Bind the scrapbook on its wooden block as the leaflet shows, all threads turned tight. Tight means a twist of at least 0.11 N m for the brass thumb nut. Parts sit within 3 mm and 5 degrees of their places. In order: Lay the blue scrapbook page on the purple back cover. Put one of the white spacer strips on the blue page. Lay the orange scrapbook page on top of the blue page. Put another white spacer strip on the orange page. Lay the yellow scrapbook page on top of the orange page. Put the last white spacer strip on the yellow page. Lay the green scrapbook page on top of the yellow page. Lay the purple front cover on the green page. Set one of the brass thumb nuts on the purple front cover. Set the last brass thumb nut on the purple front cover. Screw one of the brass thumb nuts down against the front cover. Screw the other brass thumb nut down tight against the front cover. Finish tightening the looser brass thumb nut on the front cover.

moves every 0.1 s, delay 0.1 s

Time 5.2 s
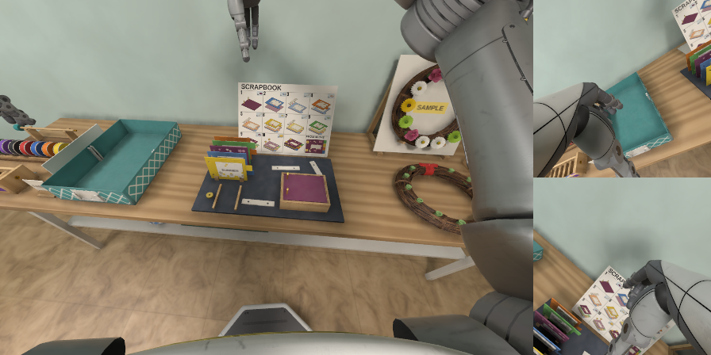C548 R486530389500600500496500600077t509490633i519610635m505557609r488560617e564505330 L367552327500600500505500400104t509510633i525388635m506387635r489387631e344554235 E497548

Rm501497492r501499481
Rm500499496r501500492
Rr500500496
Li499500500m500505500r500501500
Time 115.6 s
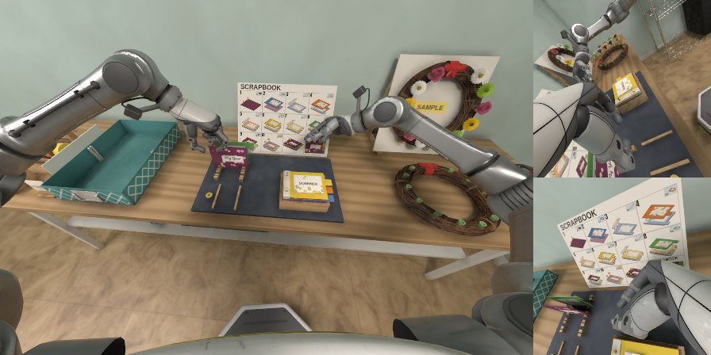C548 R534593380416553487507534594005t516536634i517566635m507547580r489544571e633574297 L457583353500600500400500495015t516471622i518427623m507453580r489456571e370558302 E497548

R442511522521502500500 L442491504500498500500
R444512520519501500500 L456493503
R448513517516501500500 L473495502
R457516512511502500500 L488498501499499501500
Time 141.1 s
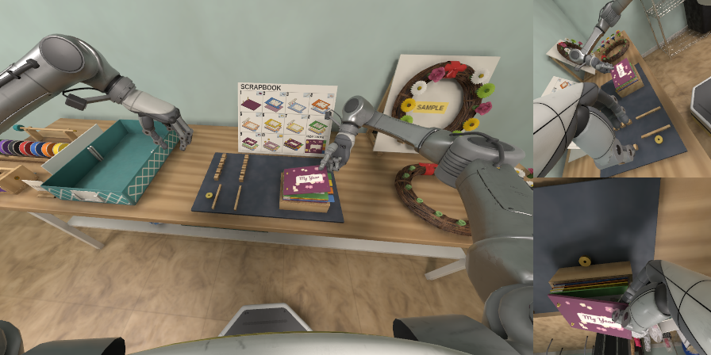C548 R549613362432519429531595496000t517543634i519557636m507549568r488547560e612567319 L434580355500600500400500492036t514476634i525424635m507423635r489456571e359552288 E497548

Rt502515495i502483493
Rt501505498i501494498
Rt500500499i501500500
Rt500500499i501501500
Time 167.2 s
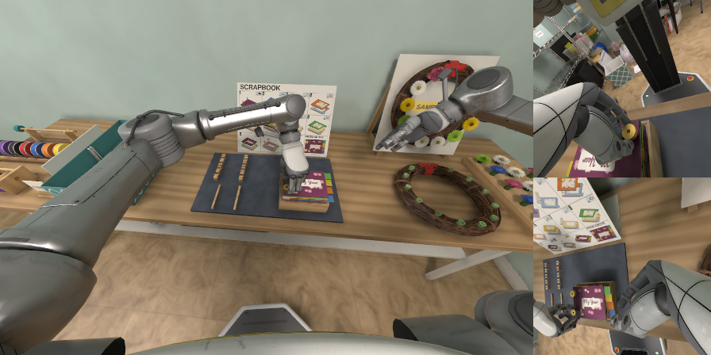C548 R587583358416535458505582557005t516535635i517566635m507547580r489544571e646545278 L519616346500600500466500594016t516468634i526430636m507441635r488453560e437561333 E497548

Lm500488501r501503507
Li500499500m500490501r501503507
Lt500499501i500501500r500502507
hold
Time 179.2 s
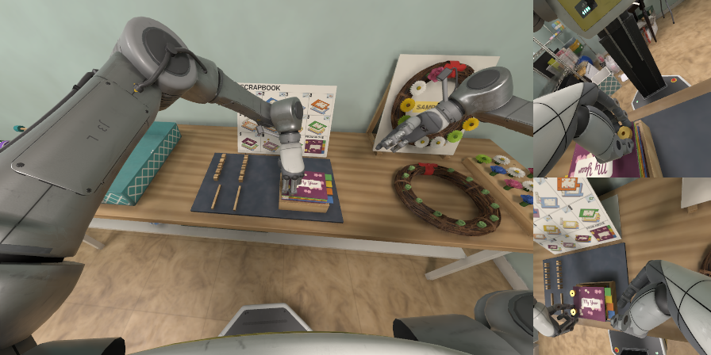C548 R587583358416535458505582557005t516535635i517566635m507547580r489544571e646545278 L516617346501600500495500600016t516466634i526435635m506434635r489453560e454524330 E497548

L500499499500533501500t501481494
Lt501482494
Lt500484496i498508498m501508497
Lt500486496i498507498m501507497
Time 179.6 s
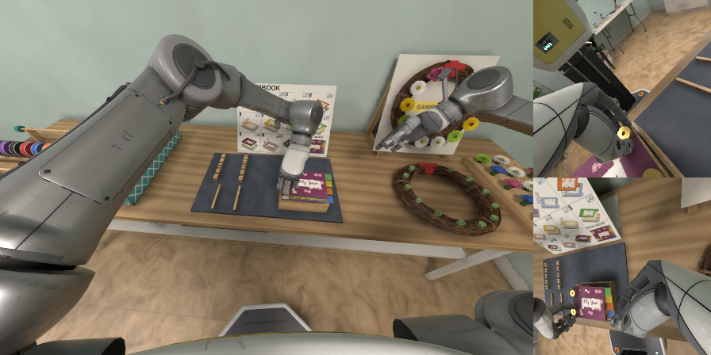C548 R587583358416535458505582557005t516535635i517566635m507547580r489544571e646545278 L516617346500600500533500594016t516466634i526435635m506434635r489453560e464529329 E497548

Lt500490497i499505498m500505498
L499499499500499500500t500497499i500502499m499502499
L498498499500497500500t500500499i501500500m499500500
L498496499500490500500
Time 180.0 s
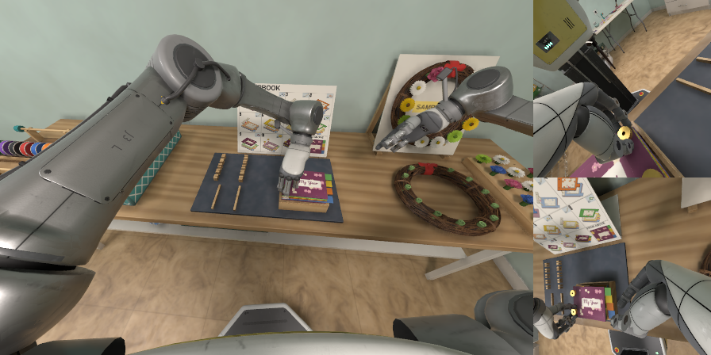C548 R587583358416535458505582557005t516535635i517566635m507547580r489544571e646545278 L516617346500600500532500595018t516468634i526434635m506433635r489453560e464529329 E497548

L499494499500481500500t500500499i500499500m500499500
L499493499500466499500t500501500
L498493499500452499500t500503500i499497499m500497499
L498494499500446499500i499497500
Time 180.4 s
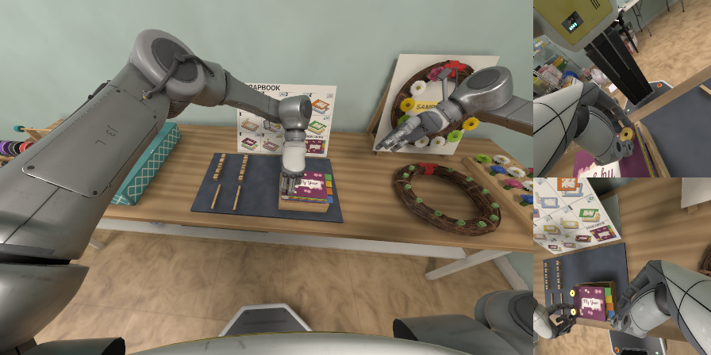C548 R587583358416535458505582557005t516535635i517566635m507547580r489544571e646545278 L516615346500600500494500600021t515469633i526433635m506432635r489453560e457528331 E497548

L499495498500445499500t500501500i500496500m500497500r500501503
L499496498500445499500t500500501r500503506
L499498498500445499500i500498500m501499500r500503507e459482493
L499498498500445499500m501499500r500502507
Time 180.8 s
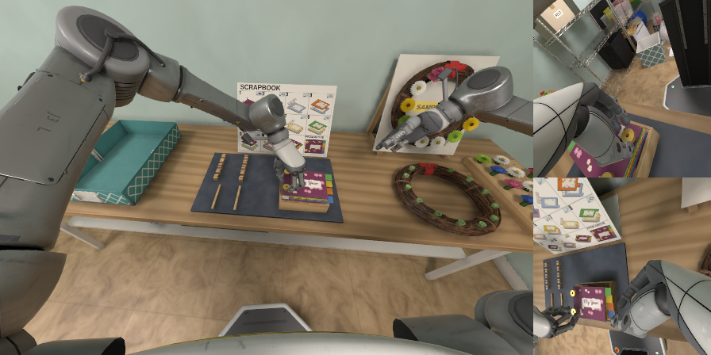C548 R587583358416535458505582557005t516535635i517566635m507547580r489544571e647545278 L517613346499600500424499565026t515471634i526429635m506428635r489455565e436522331 E497548

L499499498501445499500
L499499499501445499500r500500503
L499498499501445499500
L500498498501445499500
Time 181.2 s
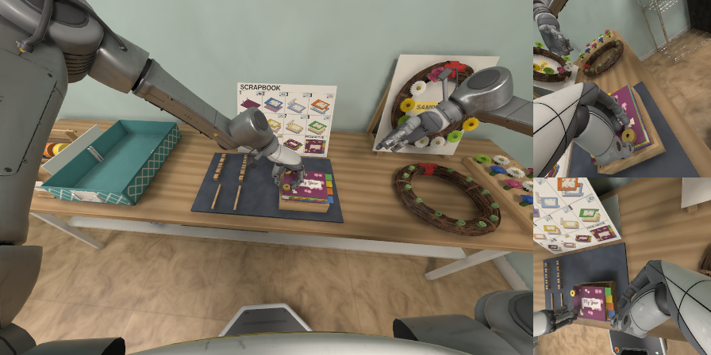C548 R587583358416535458505582557005t516535635i517566635m507547580r489544571e647545278 L517613346500600499401499488027t515471634i526428635m507428635r489457571e427510326 E497548

L500499498501445500500
L499500499501445500500
L499499500502445500500e547486493
L498500499502445501500e544497497
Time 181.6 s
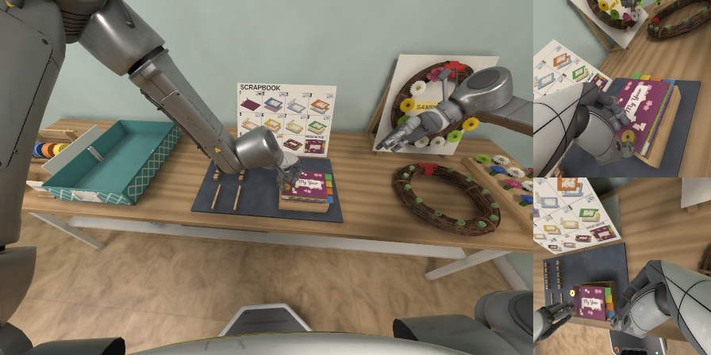C548 R587583358416535458505582557005t516535635i517566635m507547580r489544571e646545278 L517613346501600499440500420027t515471634i526428635m507428635r489456571e439498322 E497548

L497501499501445502500e541508501
L498503498500445502500
L499506498500445502500
L500507498501445502500e541523502
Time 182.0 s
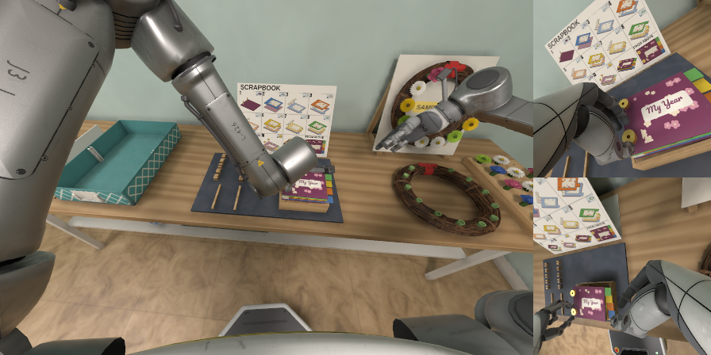C548 R587583358416535458505582557005t516535635i517566635m507547580r489544571e646545278 L517614347501600499518499402027t515471634i526428635m507428635r489456571e456499321 E497548

L500506497501449502500e530528505
L499504497500468501500
hold
hold
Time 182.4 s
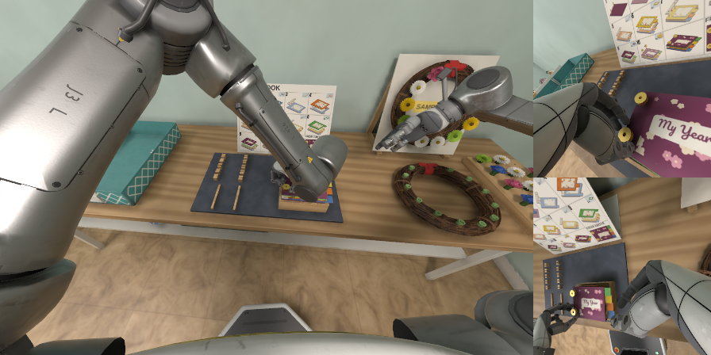C548 R587583358416535458505582557005t516535635i517566635m507547580r489544571e646545278 L516616346500600500570499428027t515471634i526428635m507428635r489456571e467506321 E497548

L499499498501500501500
hold
hold
hold
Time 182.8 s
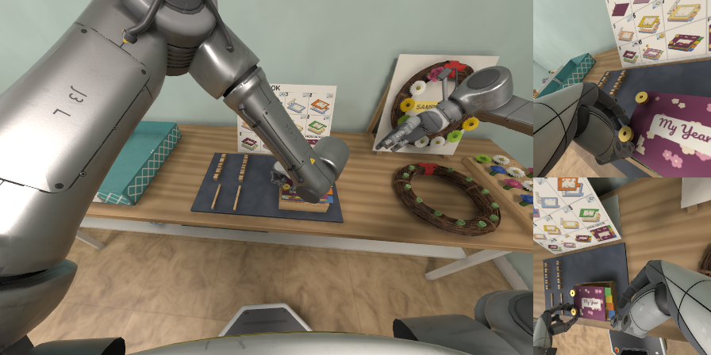C548 R587583358416535458505582557005t516535635i517566635m507547580r489544571e646545278 L517616346499600500570501428027t515471634i526428635m507428635r489456571e469507321 E497548

hold
L499499500t501496500i500502500m500503500
Lt501494500i500504500m500504500
L499500500500501499500t500497500m500504500
L499500499500503499500t500500499i500504500m500504500
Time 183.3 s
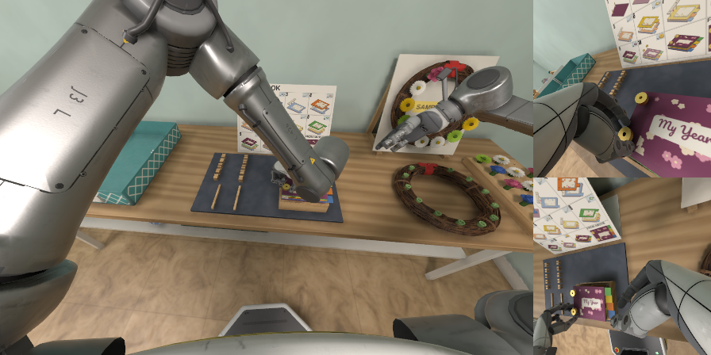C548 R587583358416535458505582557005t516535635i517566635m507547580r489544571e646545278 L517616346500600500570501428022t515469635i526430635m507431635r489456571e469507321 E497548

L498499499500508500500i500504500m500504500
L498499499500516500500i500504500m500499500
L499499499500532500500i500504500m500499500
L499499499500547500500t500499500i500505500e468494505
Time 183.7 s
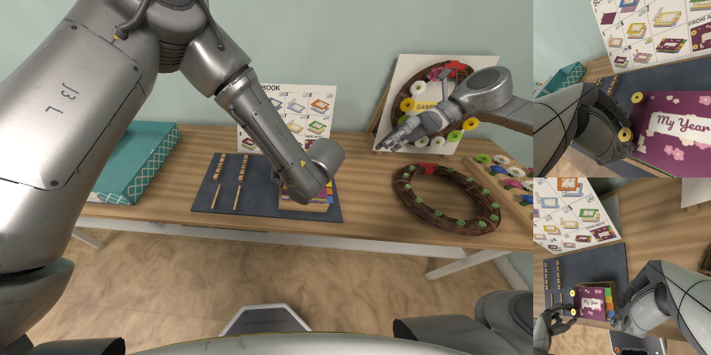C548 R587583358416535458505582557005t516535635i517566635m507547580r489544571e646545278 L517616346500600500555500417021t515470634i526434635m507432635r489456571e466506322 E497548

L499500498500554500500t501493499i499502499m500504499
L499500497499555499500t501484496i499504498m500508497r500500497e450502508
L498500498499556499500t502479493i498508496m499510496
L498499498500556499500t502481494r500500497e445510506
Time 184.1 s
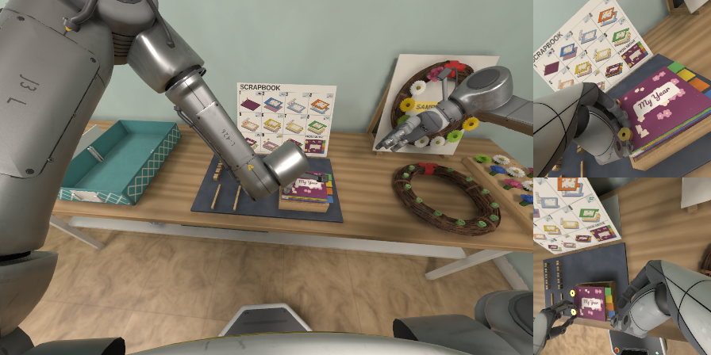C548 R587583358416535458505582557005t516535635i517566635m507547580r489544571e646545278 L517616346499600500480500402018t516468634i526435635m507434635r489456569e450504324 E497548

L498499499500555499500t501481495i498510497m499510497r500500497
L498499499499556499500t501482495i498509497r500500497
L498499499499556499500t501482494r500500497
L498500500499556499500t501481494m500509496r500499497
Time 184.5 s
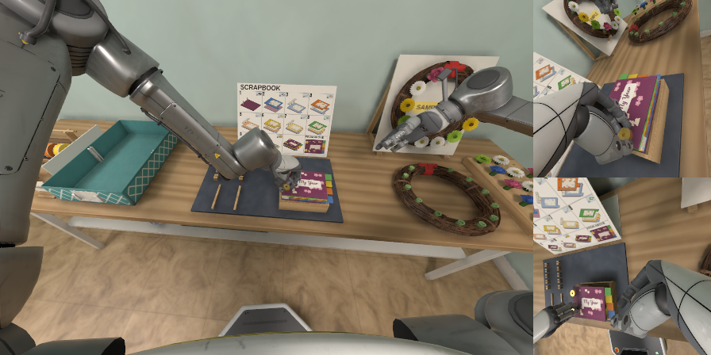C548 R587583358416535458505582557005t516535635i517566635m507547580r489544571e647545278 L517617346499600500414499449016t516468634i525436635m506434635r489456565e430508326 E497548

L498500500499555499500t501481494r500499497
L498500500499555499500t501481494r500499497e514516508
L499500500500556500500t501481494r500499498
L499500501500555500500t501481494r500499498
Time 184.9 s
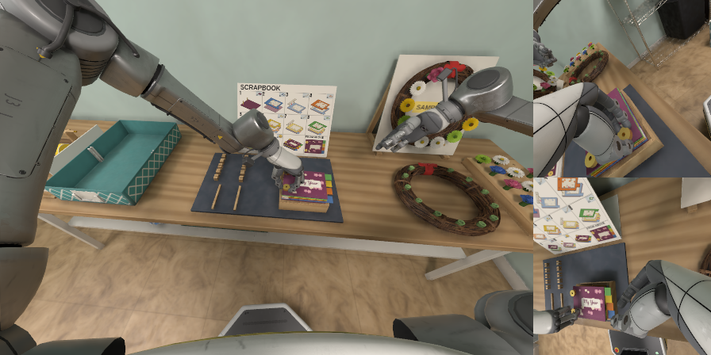C548 R587583358416535458505582557005t516535635i517566635m507547580r489544571e647545278 L517617346500600501404500528016t516468634i525436635m506434635r489455562e430512327 E497548

L499500501499555500500t501481494r500499499
L500500501499555501500t500482494r500499499
L500500501500556501500t500482494
L501499500500556501500t500482494e548525500
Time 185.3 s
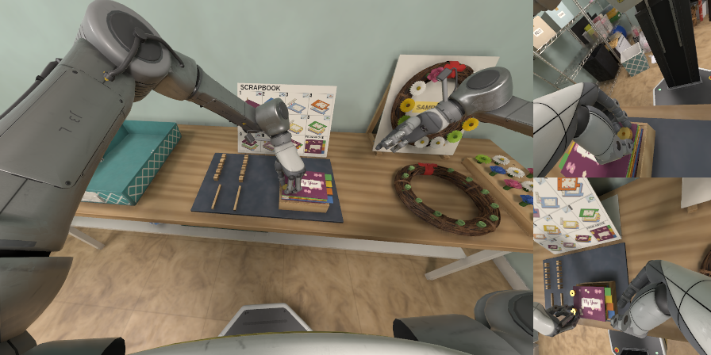C548 R587583358416535458505582557005t516535635i517566635m507547580r489544571e646545278 L516617346501600500455500589016t516467634i525435635m506434635r489454560e445520330 E497548

L501499500500555501500t500483495e542531500
L500500500500551501500t500482495
L500499500500533501500t500483495
L500499499t499483495m500510496
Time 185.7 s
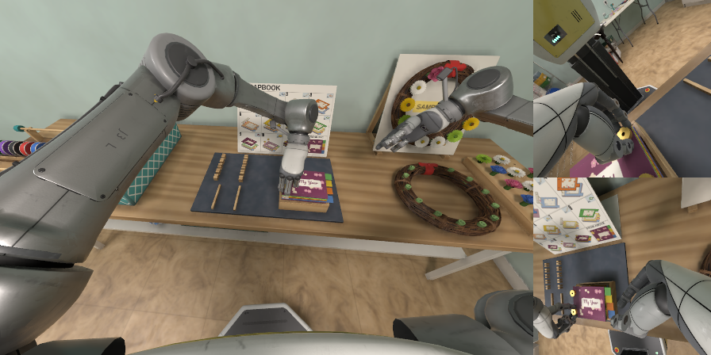C548 R587583358416535458505582557005t516535635i517566635m507547580r489544571e646545278 L516617346501600500529500596016t516467634i525435635m506434635r489454560e461529330 E497548

Lt499483495
Lt499485496i499508498m500509497
Lt499491498i499505499m500505498
Lt500497499i500502499m500502499
L499498500500497500500t500500499i500500499m500500499
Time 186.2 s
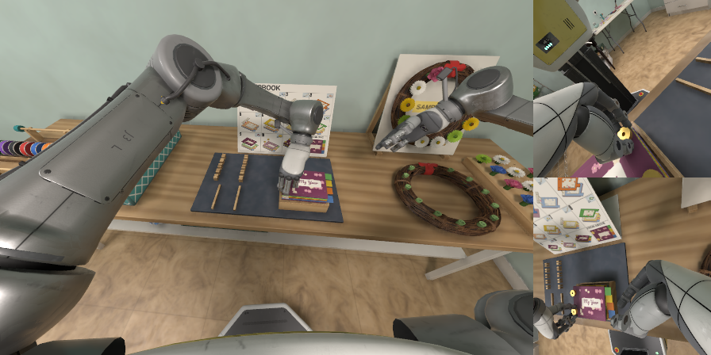C548 R587583358416535458505582557005t516535635i517566635m507547580r489544571e646545278 L516616346500600500533500594017t516467634i526435635m506433635r489454560e464529329 E497548

L499496500500490500500t500501500i500499500m500499500
L499494499500480500500
L499493498501465499500t500501500i499499500
L499494498501452499500t500503500i499498499m500499499
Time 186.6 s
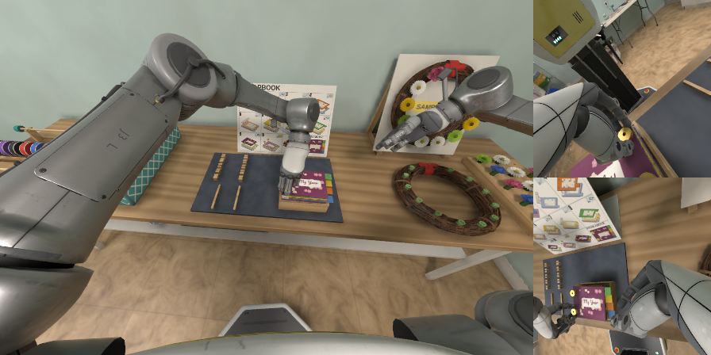C548 R587583358416535458505582557005t516535635i517566635m507547580r489544571e646545278 L516615346499600500519500598021t515469634i526433636m506431636r489454560e461529330 E497548

L498494499500446499500i499497499m500497499
L499495499500445499500t500501500i500496500r500501502e452485499
L499496498500445499500m500498500r500502505e454483496
L499497498500445498500r500501506e458482493
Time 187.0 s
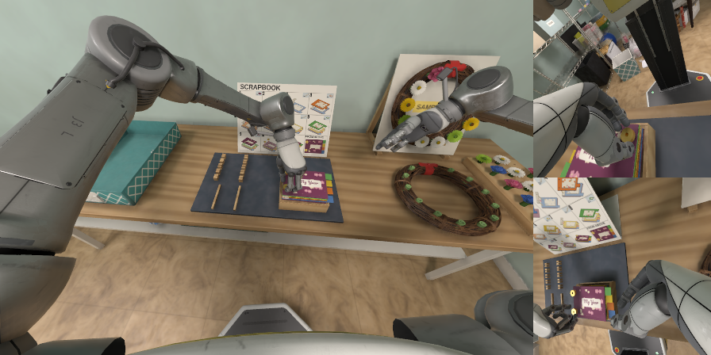C548 R587583358416535458505582557005t516535635i517566635m507547580r489544571e647545277 L517614346499600501446499584026t515471634i525430635m506429635r489454560e442523331 E497548

L499498498500445498500i500499500r500501506
L499499498500444499500t500501500r500501506
L499499498500444499500
L500498498501445499500r500501503
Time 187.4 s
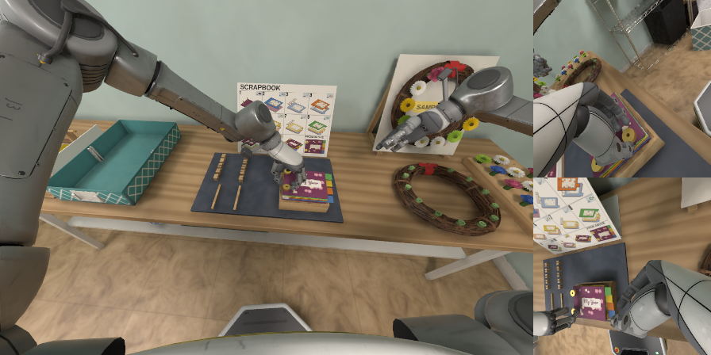C548 R587583358416535458505582557005t516535635i517566635m507547580r489544571e647545278 L517613346499600500402499519026t515471634i525428635m506428635r489456568e428513327 E497548

L500498498501445499500
L500499499501445500500r500500501
L499500499501445500500e549474489
L499499499502445500500e548485493
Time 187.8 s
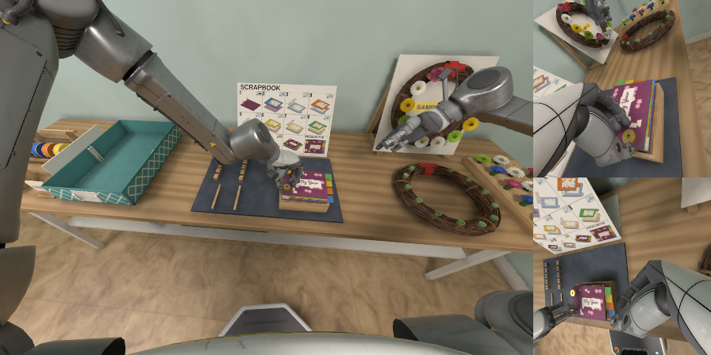C548 R587583358416535458505582557005t516535635i517566635m507547580r489544571e647545278 L517613346500600499419500441027t515471634i525428635m506428635r489457571e435500323 E497548

L498499499502445501500e543497497
L497501499501445501500e542506500
L498504498500444501500e545511500
L499506498500444502500
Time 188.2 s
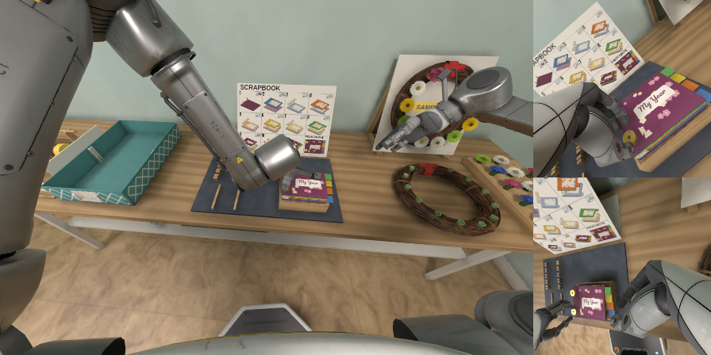C548 R587583358416535458505582557005t516535635i517566635m507547580r489544571e646545278 L517613347502600500487500401027t515471634i525428635m506428635r489457572e451498321 E497548

L499507497500445502500e540524502
L499506497501449502500e530528505
L498504497500468502500
L499501497500488501500
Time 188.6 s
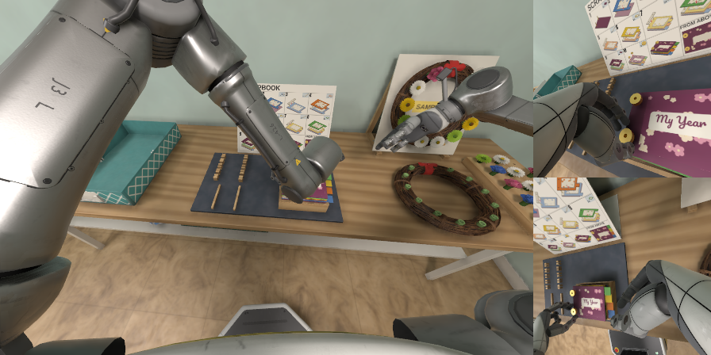C548 R587583358416535458505582557005t516535635i517566635m507547580r489544571e646545278 L517616347501600500562499422027t515472634i525428635m506428635r489457572e466505322 E497548

hold
hold
Lt500499500
L500500500t501496500i500504500m500504500
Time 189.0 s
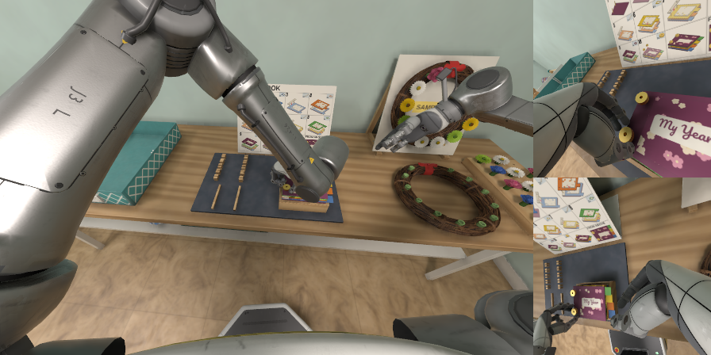C548 R587583358416535458505582557005t516535635i517566635m507547580r489544571e646545278 L517616346500600500570500429027t515472634i525428635m506428635r489457572e468507322 E497548

L499500500500502500500
L499499499500503500500t501496500
L499499499501508500500t500502500i500504500m500504500
L499499499501516500500
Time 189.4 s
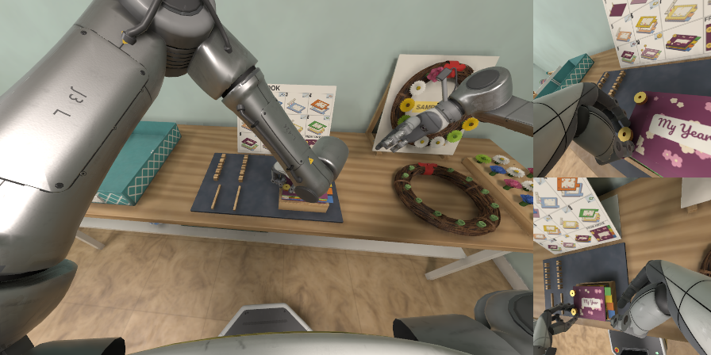C548 R587583358416535458505582557005t516535635i517566635m507547580r489544571e646545278 L517617346500600500568500427022t515469634i525432635m506432635r489457572e468507322 E497548

L498499499500532500500i500504500m500499500
L499499499499547500500i500504500e467494505
L499500498500554499500t500495499i500501499m500502499
L499500497500555499500t501486497i499504498m500507498r500500497e450502508
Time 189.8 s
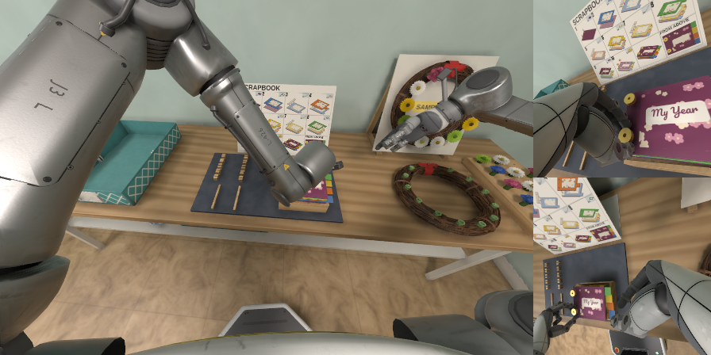C548 R587583358416535458505582557005t516535635i517566635m507547580r489544571e646545278 L517616347499600500530500405022t515472634i525435635m506432635r489457572e460504323 E497548

L498500497499555499500t502480495i499507497m500510497
L498499498499555499500t501481495i498509497r500500497e445511506
L498499499500556499500t501482495i498510497m500509497r500500497
L498500498500556499500t501482495r500500497e461512502
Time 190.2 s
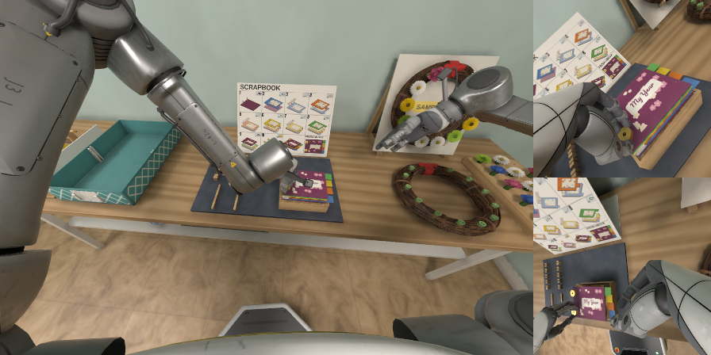C548 R587583358416535458505582557005t516535635i517566635m507547580r489544571e646545278 L517616346499600500451500413017t516468634i526435635m507434635r489457569e439506326 E497548

L498500499499556499500t501483495r500500497
L498500499499556499500t501482495m499509496r500500497
L499500499499555499500t501482495r500499497
L498500500499555500500t501482494r500499497
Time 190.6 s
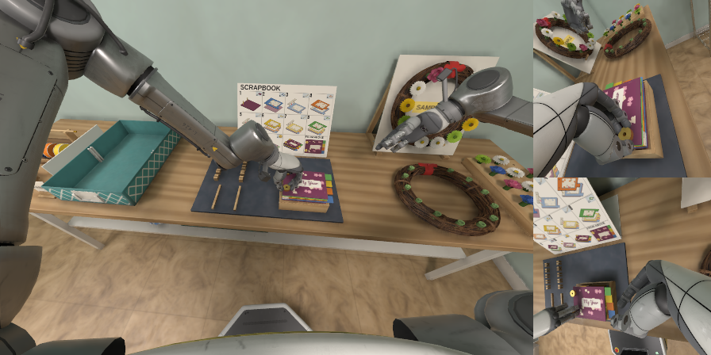C548 R587583358416535458505582557005t516535635i517566635m507547580r489544571e647545278 L517617346500600501403500477017t516468634i525435635m507435635r489456565e427510326 E497548

L498500500499555500500t501482495
L499500500499556500500t501482495r500499498
L499500500499555500500t500482495
L500500500500555501500t500482495r500499499
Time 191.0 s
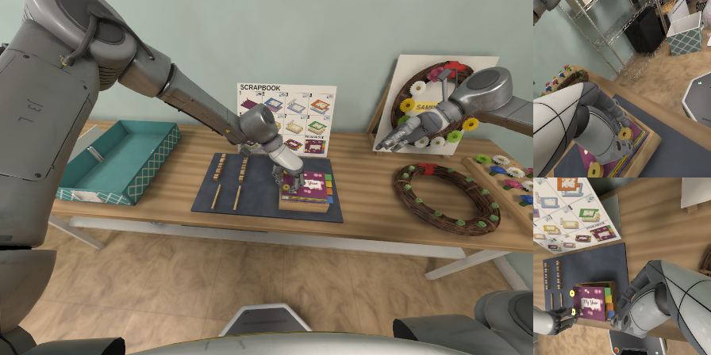C548 R587583358416535458505582557005t516535635i517566635m507547580r489544571e647545278 L517617346500600501417500556017t516468634i525435635m506435635r489455562e436516329 E497548

L500500500500555501500t500483494r500498499
L501500500500555501500t500483494e549527501
L501500500500555501500t500483495e543531500
L500500500500552501500t500483495
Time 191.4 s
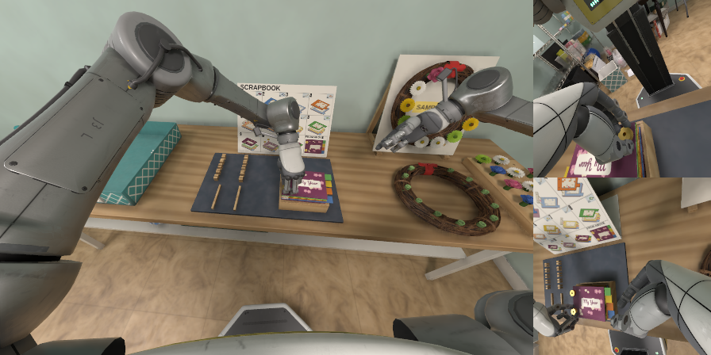C548 R587583358416535458505582557005t516535635i517566635m507547580r489544571e646545278 L517617346501600500485500599017t516468634i525435635m506435635r489453560e454524331 E497548

L500500500500533501500t500483495
Lt499483495
Lt499483495
L500499499500500500500t499483495
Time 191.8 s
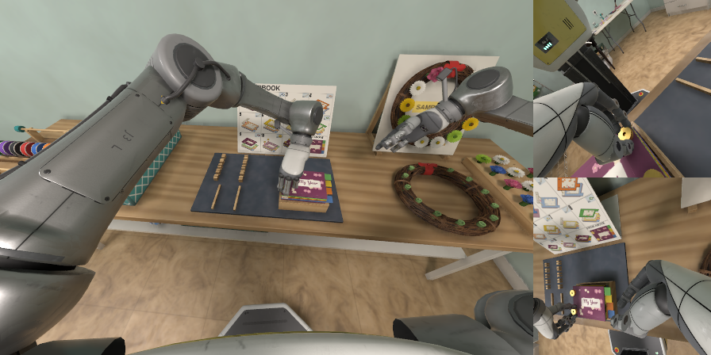C548 R587583358416535458505582557005t516535635i517566635m507547580r489544571e646545278 L516617346500600500534500594017t516468634i525435635m506435635r489453560e464529330 E497548

Lt499483495
Lt499487496i499508497m500507497
L499499500500499500500t500496499i500503499m500502499
L499498500500496500500t500501500i500499500m500499500
